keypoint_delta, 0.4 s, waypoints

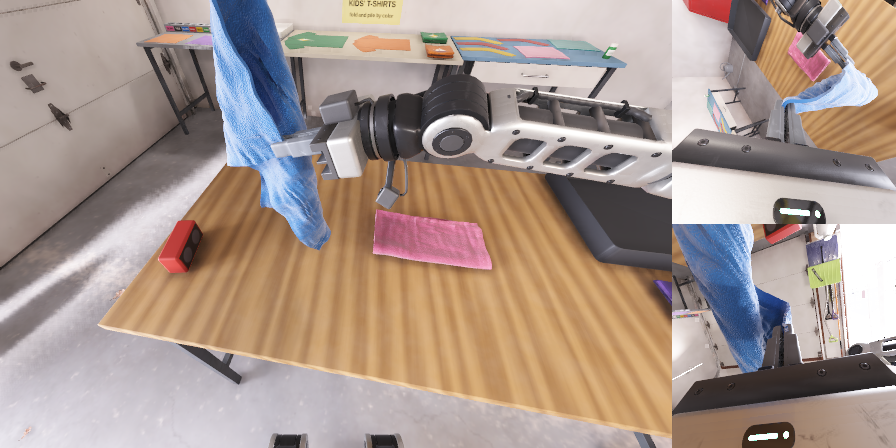R -71 183 307, -90 32 29, -30 1 -95, 3. L -103 -38 370, 67 72 15, -70 69 -18, 3. Base. Head 0 48. Camera 519, 0 74 67, 100 0 0

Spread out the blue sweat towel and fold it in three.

R505477493509522498511522506 L490502490491504507485512509 B500500500 E501499
